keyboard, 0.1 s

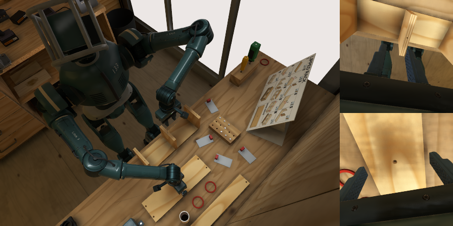R -60 1104 217, 0 100 0, -66 0 75, 110. L -73 921 472, 0 100 -1, -74 -1 -68, 34. Base. Camera 1147, -7 87 49, 100 8 0

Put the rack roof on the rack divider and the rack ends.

R> d1
